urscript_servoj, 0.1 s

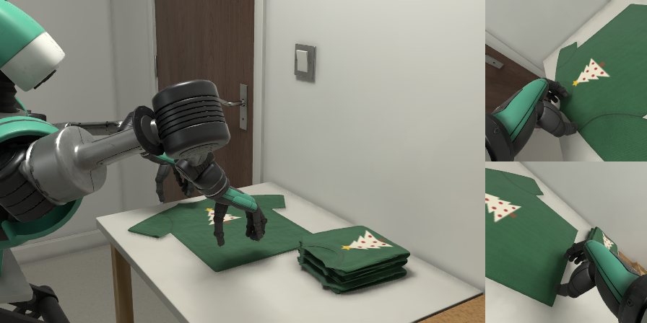R joints -43 136 44 124 58 -54 93, 507 -138 60, 0 0 -100, 100 -2 0, 60, tips 15 10 125, 21 84 126, 4 85 125, -12 85 122, -27 83 111. L joints 66 60 -60 124 44 -78 59, 513 177 54, 0 -1 -100, -100 3 0, 60, tips 15 -10 124, 21 -84 126, 4 -85 125, -12 -85 122, -27 -84 111. Torso joints 183. Base. Camera -91 -1097 593, 51 80 -30, 84 -54 1
servoj([-0.7432, 2.3775, 0.7721, 2.1712, 1.0134, -0.9462, 1.6185]) # right
rq_move(97) # right
set_thumb([0.015, 0.010, 0.125]) # right
set_index([0.021, 0.084, 0.126]) # right
set_middle([0.004, 0.085, 0.125]) # right
set_ring([-0.012, 0.085, 0.122]) # right
set_little([-0.027, 0.083, 0.111]) # right
servoj([1.1553, 1.0409, -1.0427, 2.1671, 0.7652, -1.3569, 1.0215]) # left
rq_move(96) # left
set_thumb([0.015, -0.010, 0.124]) # left
set_index([0.021, -0.084, 0.126]) # left
set_middle([0.004, -0.085, 0.125]) # left
set_ring([-0.012, -0.085, 0.122]) # left
set_little([-0.027, -0.084, 0.111]) # left
set_torso([0.183])
set_base([0.000, 0.000, 0.0000])

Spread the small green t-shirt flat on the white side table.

servoj([-0.7717, 2.3902, 0.7683, 2.1645, 0.9767, -0.9401, 1.6484]) # right
set_thumb([0.015, 0.009, 0.125]) # right
set_middle([0.004, 0.084, 0.125]) # right
set_little([-0.027, 0.087, 0.109]) # right
servoj([1.1421, 1.0417, -1.0520, 2.1665, 0.7471, -1.3431, 1.0293]) # left
rq_move(95) # left
set_thumb([0.015, -0.009, 0.124]) # left
set_index([0.021, -0.085, 0.126]) # left
set_middle([0.004, -0.084, 0.125]) # left
set_little([-0.028, -0.087, 0.110]) # left
set_base([0.000, 0.000, -0.0002])
